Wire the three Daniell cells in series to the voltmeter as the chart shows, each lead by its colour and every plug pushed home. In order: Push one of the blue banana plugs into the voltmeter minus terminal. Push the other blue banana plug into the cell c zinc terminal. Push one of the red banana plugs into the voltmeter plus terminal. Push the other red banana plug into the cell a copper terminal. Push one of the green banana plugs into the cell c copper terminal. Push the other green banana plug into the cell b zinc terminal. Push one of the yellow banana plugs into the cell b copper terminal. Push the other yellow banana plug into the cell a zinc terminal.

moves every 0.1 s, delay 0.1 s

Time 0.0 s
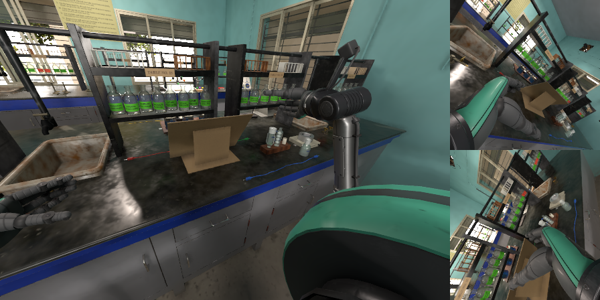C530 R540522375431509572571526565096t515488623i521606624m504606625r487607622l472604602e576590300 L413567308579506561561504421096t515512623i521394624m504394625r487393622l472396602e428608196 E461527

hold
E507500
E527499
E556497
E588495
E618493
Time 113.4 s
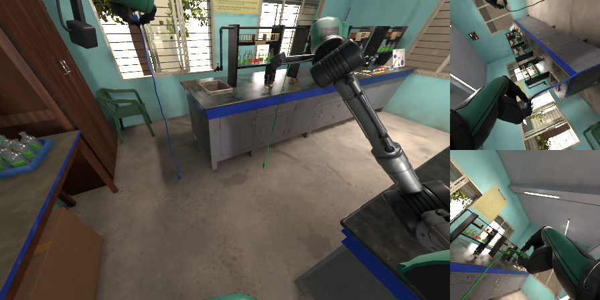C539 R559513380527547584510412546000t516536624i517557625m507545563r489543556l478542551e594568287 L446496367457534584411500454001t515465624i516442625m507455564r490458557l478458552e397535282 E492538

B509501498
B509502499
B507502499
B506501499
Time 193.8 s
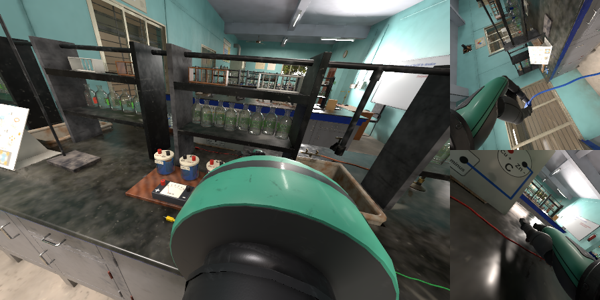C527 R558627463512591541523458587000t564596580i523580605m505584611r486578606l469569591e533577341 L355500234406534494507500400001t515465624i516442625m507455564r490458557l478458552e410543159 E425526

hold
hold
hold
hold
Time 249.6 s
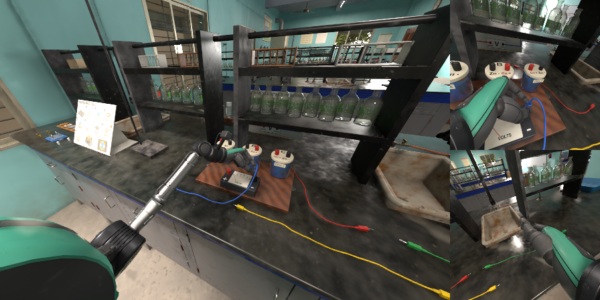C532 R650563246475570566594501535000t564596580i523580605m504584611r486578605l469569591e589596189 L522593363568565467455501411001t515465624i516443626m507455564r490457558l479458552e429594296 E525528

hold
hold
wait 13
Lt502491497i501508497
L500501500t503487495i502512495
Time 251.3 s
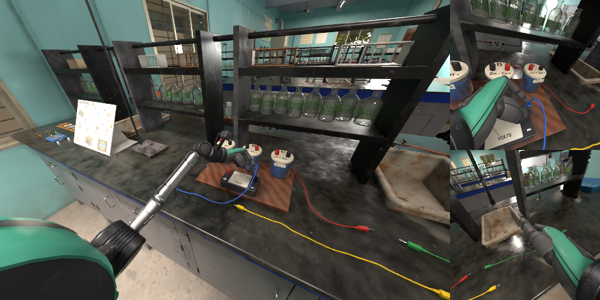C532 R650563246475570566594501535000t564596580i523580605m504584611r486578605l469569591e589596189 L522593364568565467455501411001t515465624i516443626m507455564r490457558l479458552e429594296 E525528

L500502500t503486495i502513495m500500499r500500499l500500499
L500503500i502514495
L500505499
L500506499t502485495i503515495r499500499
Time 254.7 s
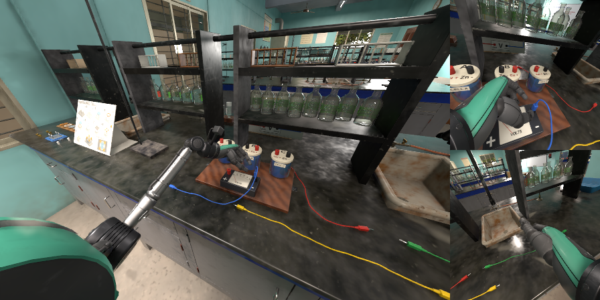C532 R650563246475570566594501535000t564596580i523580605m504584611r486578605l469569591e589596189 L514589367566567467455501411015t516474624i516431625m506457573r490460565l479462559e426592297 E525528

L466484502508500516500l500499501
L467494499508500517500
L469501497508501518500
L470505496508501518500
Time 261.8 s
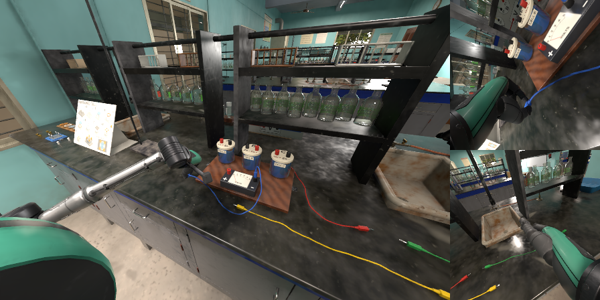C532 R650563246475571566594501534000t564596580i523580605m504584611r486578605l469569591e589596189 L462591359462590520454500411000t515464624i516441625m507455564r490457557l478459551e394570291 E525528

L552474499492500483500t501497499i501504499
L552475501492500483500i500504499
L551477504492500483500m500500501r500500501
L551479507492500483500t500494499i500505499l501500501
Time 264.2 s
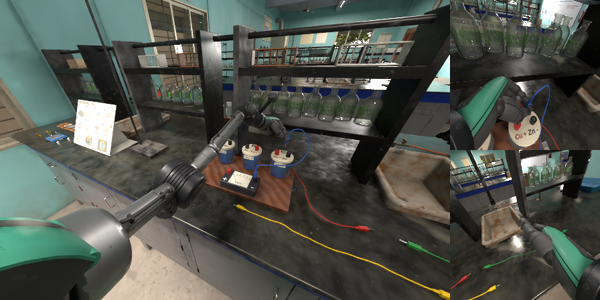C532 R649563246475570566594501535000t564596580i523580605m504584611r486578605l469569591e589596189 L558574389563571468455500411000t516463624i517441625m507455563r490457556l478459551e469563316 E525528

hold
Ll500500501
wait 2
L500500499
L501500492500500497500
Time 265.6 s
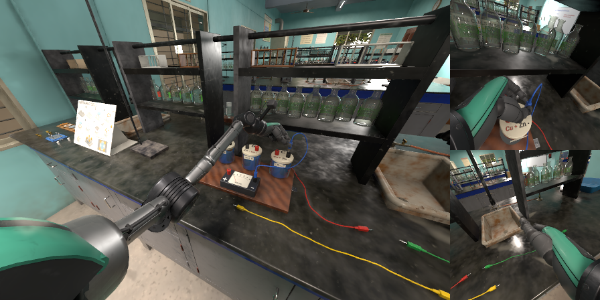C532 R650563246475570566594501535000t564596580i523580605m504584611r486578605l469569591e589596189 L560576382569565468456502410001t516464624i516441625m507455564r490457557l478459552e464572314 E525528

L500501498
L500503498
L500504499
L500505500
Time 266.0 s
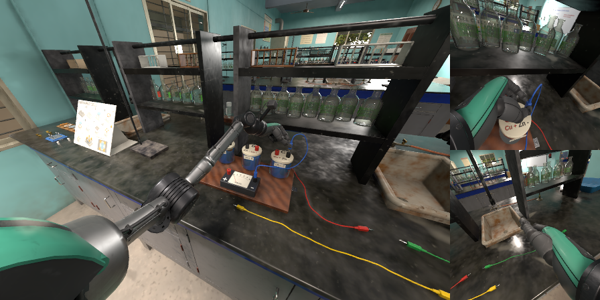C532 R650563246475570566594501535000t564596580i523580605m504584611r486578605l469569591e589596189 L560576382569565468456502410001t516464624i516441625m507455564r490457557l478459552e464572314 E525528

L500505500
hold
L500502500
hold
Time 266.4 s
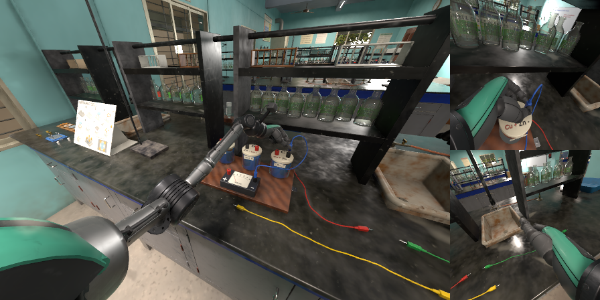C532 R650563246475570566594501535000t564596580i523580605m504584611r486578605l469569591e589596189 L560578382569565468456502410001t516464624i516441625m507455564r490457557l478459552e464573313 E525528

hold
Lt500493498i501507498
Lt500489496i502511496
Lt501482493i503518493
L500502500t502475489i505524489m500500499
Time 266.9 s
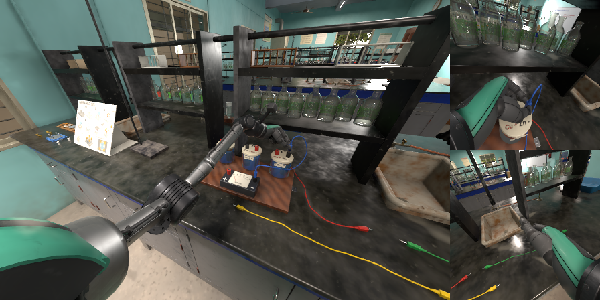C532 R650563246475570566594501535000t564596580i523580605m504584611r486578605l469569591e589596189 L560578382569565468456502410000t516463624i516441625m507455564r490457557l478459552e464573313 E525528

L500504500t502473488i505527488r500500499l500500499
L500506499
L500507499
L500509500
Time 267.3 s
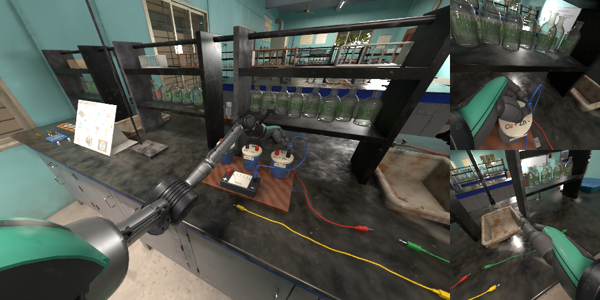C532 R650563246475570566594501535000t564596580i523580605m504584611r486578605l469569591e589596189 L560579382569565468456503410000t516462624i516442625m507455563r490457556l478459551e464573313 E525528

L500508501
L499509500
L500511500
L500512501
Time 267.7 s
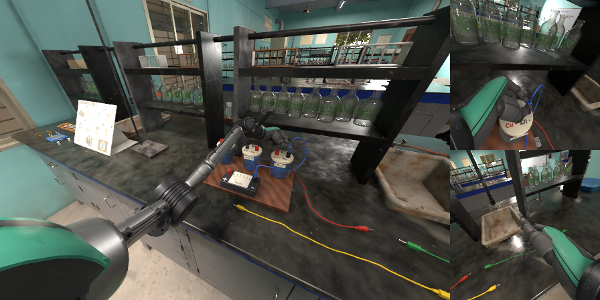C532 R650563246475570567594501535000t564596580i523580605m504584611r486578605l469569591e589596189 L560581382569565468456503410000t517462624i517442625m507455563r490457556l478459551e464574313 E525528

L500514501
L500516500
L500517500
L500515500
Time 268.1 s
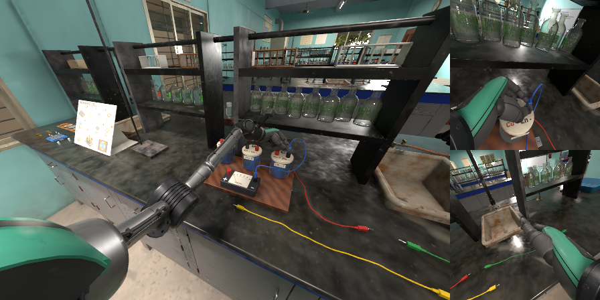C532 R650563246475570567594501535000t564596580i523580605m504584611r486578605l469569591e589596190 L560582382570564468456503410000t518462624i517442625m507455563r490457556l478459551e464575313 E525528

hold
L501514501
L501514501
hold
hold
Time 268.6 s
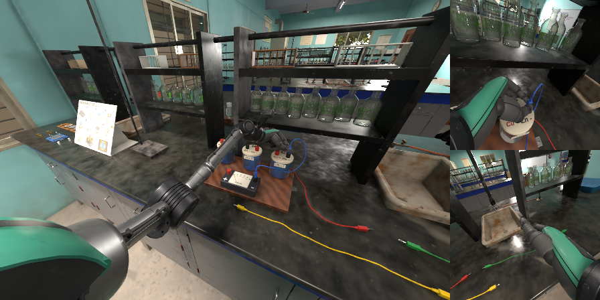C532 R650563246475570567594500535000t564596580i523580605m504584611r486578605l469569591e590596190 L560583383570564468456504410000t520462623i517442625m507455563r490457556l478459551e464575313 E525528

L501509501
L501504501t499480492i503521491
L501502501t500493498i501507498
L501500500t500501500i499500500
L501500500i499499500
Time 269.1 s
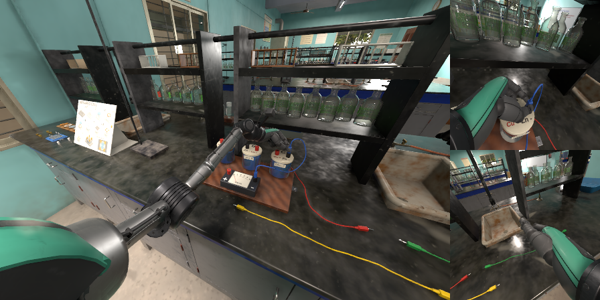C532 R650563246475570566594501535000t564596580i523580605m504584611r486578605l469569591e589596189 L559582382569565468456502410000t520463624i517441626m507455563r490457556l478459551e464574312 E525528

Lt500501500i500498500
Lt500501500i500498500
Lt499506500i499494500m500500502r500501501l500501501
Lt497510500i499493500m500501505r500501504l501501504
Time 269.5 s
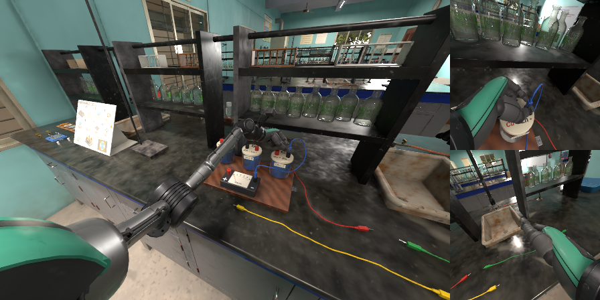C532 R650563246475570566594501535000t564596580i523580605m504584611r486578605l469569591e589596189 L559582382569565468456502410003t520466624i517438626m507455563r490457556l478459551e464574312 E525528

Lt497509500m500502507l501501503
Lt497505500i499497500m499501507r500501507l501501505
Lt498501500m499500505
Rt502498501i499501502 Lr500501504l500501504
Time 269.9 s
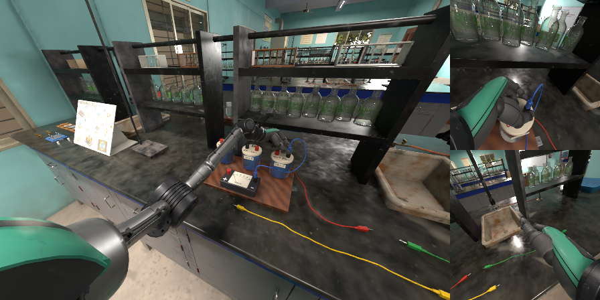C532 R650563246475570566594501535000t564596580i523580605m504584611r486578605l469569591e589596189 L560582382569565468456502410015t516475624i516432626m506457571r490459563l479460556e464574312 E525528

Rt512479514i498506511m500491497r501496499l500499500 Lm500499502r500500502l500500502
Rt506448533i495515518m500476488r501480491l501493497 Ll500500502
Rt479421541i494522514m501465472r502467476l505478487 Lr500500501
Rt444416529i495517506m502473471r503470466l509474476
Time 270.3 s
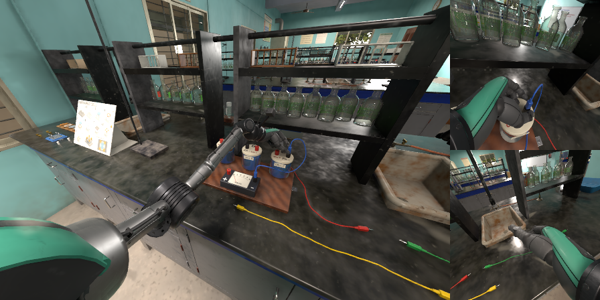C532 R650563246475570566594501535004t574561604i520594621m504566603r487564600l468563589e589596189 L560582382569565468456502410016t515475624i515431626m506456574r490459566l478461559e464574312 E525528

Rt447442511i497507501r502484473l512482474
Rt467473499i498501500r501495486l507492485
Rt488489497m500498495r501499495l501498494
Rm500498496r500499497l501500497
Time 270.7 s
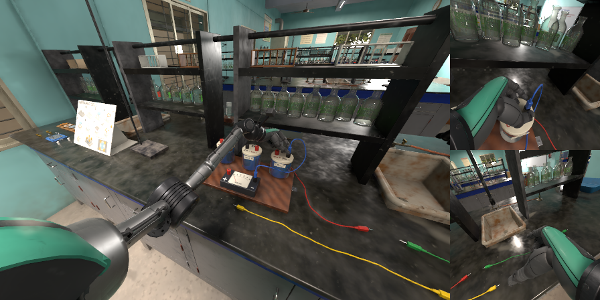C532 R650563246475570566594501535070t518491624i515606624m506545578r490541568l478539562e589596189 L560582382569565468456502410016t515475624i515431626m506456574r490460566l478461560e464574312 E525528

R498500502499499499500t498507501i500495502 L496495502
R494500507496497497500t499511501i500489502 L489487505
R490502513493495495500t499512500i500489501 L482478507
R486504518491494493500t500511500i500488500 L476473507
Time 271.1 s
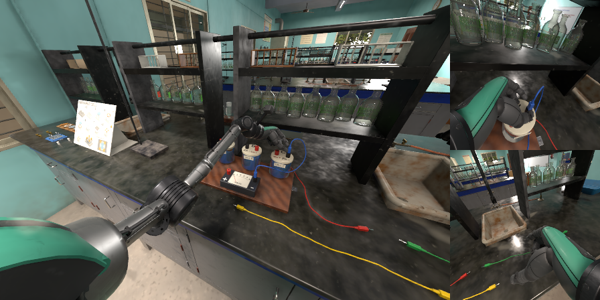C532 R648564247475573563593500537057t515498625i515597626m506544575r490540566l479539560e589596189 L557579383569565468456502410016t515475624i515431626m506456574r490460566l478461560e463574313 E525528

R483507522490493491500t500511500i500489500 L469471504500498501500
R480511526488492490500t500513500i500488500 L462471497500495501500
R478513528487491490500t500512500i500489500 L456476488500494502500
R477514528487490490500t500510500i500489500 L451484481500495502500
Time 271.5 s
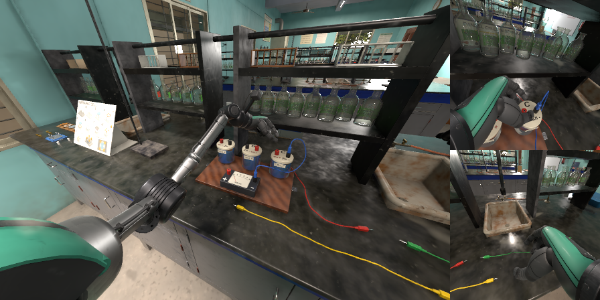C532 R641568256479585548588495547036t515512624i515582626m506544575r490540566l479539560e590594187 L544568384570566471460502408016t515475624i515431626m506456574r490460566l478461560e455573315 E525528

R478515528487490490500t500509500i500488500 L450493476499497501500
R478516528487491489500t500508500i500495500 L450498474499497501500
R478515528488491489500t500502500i500495500 L450500474499497501500
R478515528488490489500t500503500 L450500474499497501500
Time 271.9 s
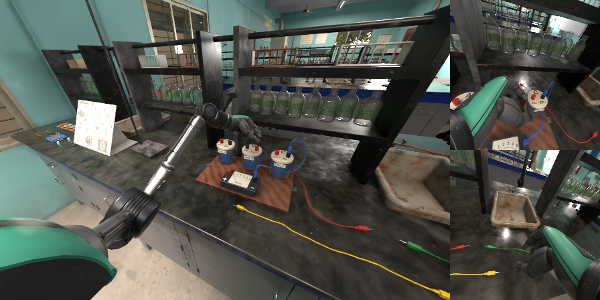C532 R633575267487595529580493560019t515523625i515571626m506543574r490540566l479539560e593591185 L524565375570567476466502406016t515475624i515431626m506456574r490460566l478461560e438580311 E525528

R478515527489490488500t501503499i501494499m500500499l500500499 L450500474499498501500
R478516527489490488500t500502500i500499500m500501500 L450500474500498501500
R478516527490490488500m500501500 L449501474499497501500
R478515526491490487500m500500501 L449500474499497501500
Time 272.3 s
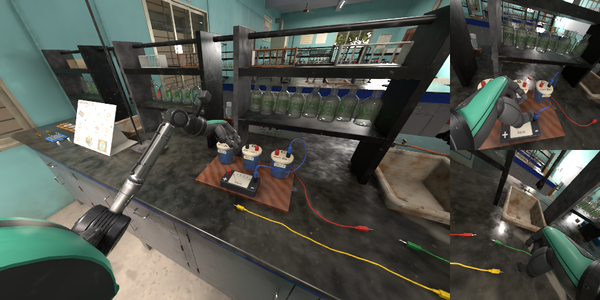C532 R624581278500599512569492572016t515525624i516568625m506544574r490540566l478539559e599586185 L503565365570568480471502404016t515475624i515431626m506456574r490460566l478461560e421585302 E525528

R479515525491490487500 L450500474499497501500
R479515525492489487500 L450500474500497502500
R479515524492489487500 L454500475499497502500
R479516524492489487500 L459500478499497501500
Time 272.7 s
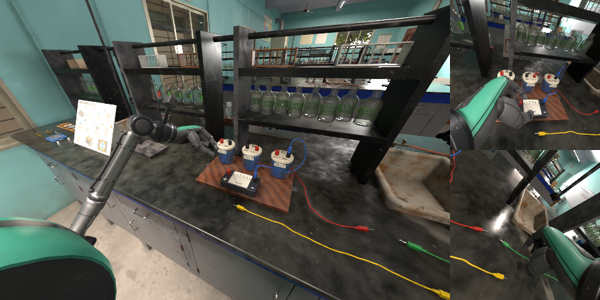C532 R616587288517599500556490582016t515525625i515569626m506544575r490540566l478539559e605580191 L483565355570570484476501403016t515475624i515431626m506456574r490460566l478461560e406587288 E525528

R480516524493489487500 L469501484499497501500
R480516524493489486500 L481501490500497501500
R480516523493488486500 L491500496500498501500
R480516522493488486500 L497500499
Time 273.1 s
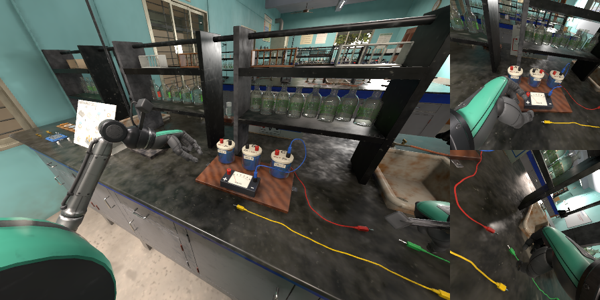C532 R609594297536593494541490591016t515525625i515569626m506544575r490540566l478539559e606581201 L472565349570570487481501402016t515475624i515431626m506456574r490460566l478461560e402590279 E525528

R480516522494488487500
R480516522494488487500
R481517522493489487500
R483518522493489486500
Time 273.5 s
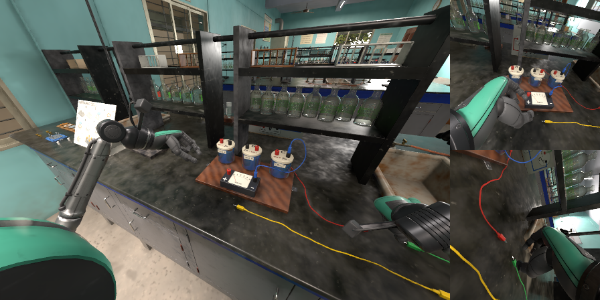C532 R602600306554584493523493597016t515525625i515569626m506544575r490540566l478539559e604583210 L472565349570570487481500402016t515475624i515431626m506456574r490460566l478461560e402590278 E525528

R487520520494490488500
R492521517495491490500
R497520513497493493500
R501517509498495495500
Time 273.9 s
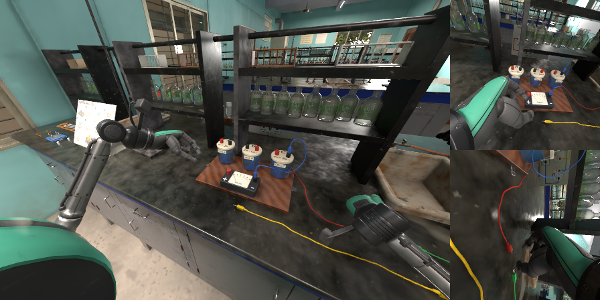C532 R598608314568573494510499600016t515525625i515569626m506544575r490540566l478539559e600586217 L472565349570570487481500402016t515475624i515431626m506456574r490460566l478461560e402590278 E525528

R502512505499497497500
hold
R501501500
hold
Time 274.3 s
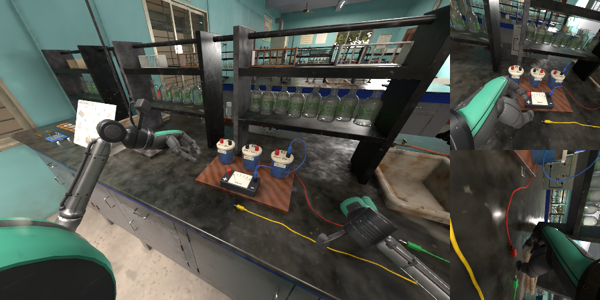C532 R598612316571571495506500600016t515525625i515569626m506544575r490540566l478539559e599587218 L472565349570570487481500402016t515475624i515431626m506456574r490460566l478461560e402590278 E525528

hold
hold
R498501500500501500500
R496502500500502500500
R495503500500502500500
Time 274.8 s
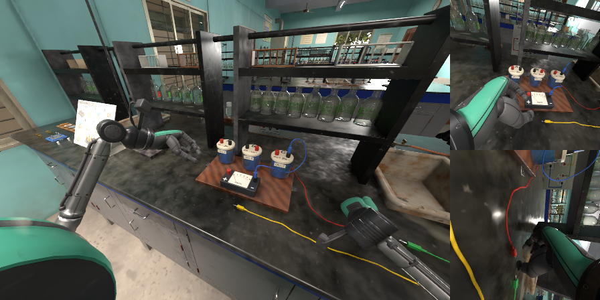C532 R598612316571571495507500600016t515525625i515569626m506544575r490540566l478539559e599587218 L472565349570570487481500402016t515475624i515431626m506456574r490460566l478461560e402590278 E525528

R495503500500502500500
R495504500500503500500
R495504500
R495503500500502500500
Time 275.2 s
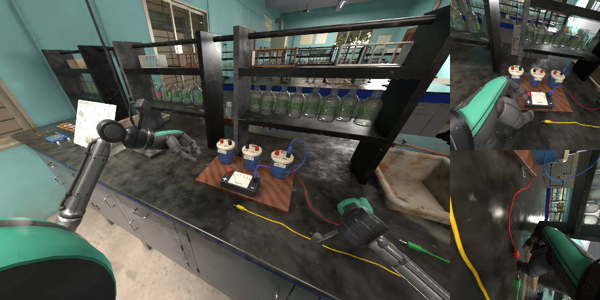C532 R596613316570571493510500600016t515525625i515569626m506544575r490540566l478539559e597588220 L472565349570570487481500402016t515475624i515431626m506456574r490460566l478461560e402590278 E525528

R495503500500503500500
R495503500
R495503500500502500500
R497504500500502500500
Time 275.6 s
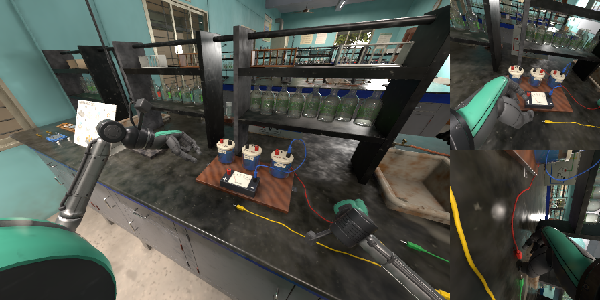C532 R594614316570571491513500599016t515525625i515569626m506544575r490540566l478539559e596589221 L472565349570570487481500402016t515475624i515431626m506456574r490460566l478461560e402590278 E525528

R498504500500503500500
R501503501
R503503501
R505502500
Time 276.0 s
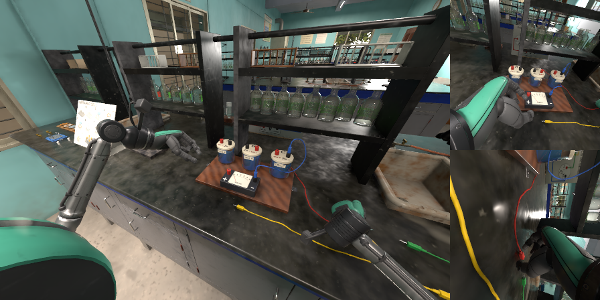C532 R593616316570571488516500599016t515525625i515569626m506544575r490540566l478539559e594590222 L472565349570570487481500402016t515475624i515431626m506456574r490460566l478461560e402590278 E525528

R506502500
R506502500
R505503500
R505502500
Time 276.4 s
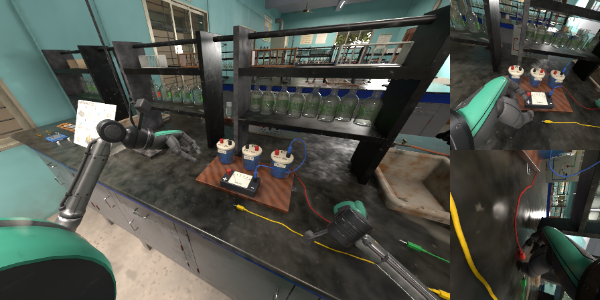C532 R595617316570571488516500599016t515525625i515569626m506544575r490540566l478539559e595590222 L472565349570570487481500402016t515475624i515431626m506456574r490460566l478461560e402590278 E525528

R505502500
R506502500
R505502500
R499500500
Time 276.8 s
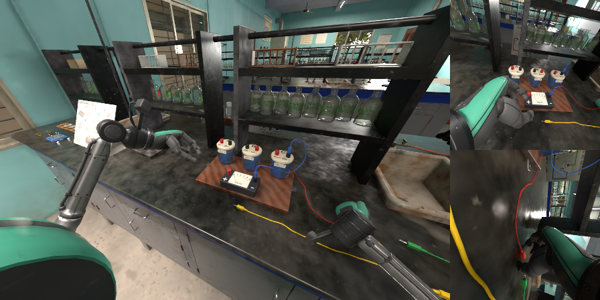C532 R597618316570571489516500599016t515525625i515568626m506544575r490540566l478539559e595590221 L472565349570570487481500402016t515475624i515431626m506456574r490460566l478461560e402590278 E525528

hold
hold
hold
hold
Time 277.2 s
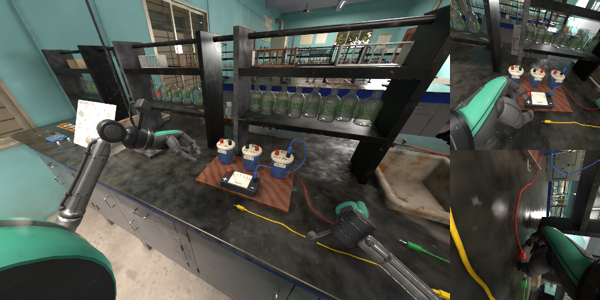C532 R597618316570571488516500599016t515525625i515569626m506544575r490540566l478539559e595590221 L472565349570570487481500402016t515475624i515431626m506456574r490460566l478461560e402590278 E525528

Ri500499499
Rt500506500i500494500
Ri500495500
Ri500495500
R499500499t501505500i501494500
Rt501505500i501494500
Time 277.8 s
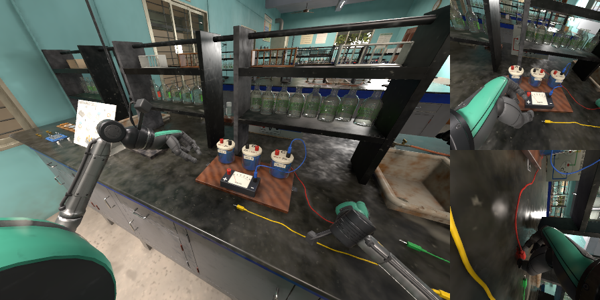C532 R597618316570571488516500599009t515530625i515564626m506544575r490540566l478539559e595590221 L472565349570570487481500402016t515475624i515431626m506456574r490460566l478461560e402590278 E525528

Rt500505500i500494500
Rt500505500i501493500
Rt500503500i501496500
Rt500504498i501493497m500500499
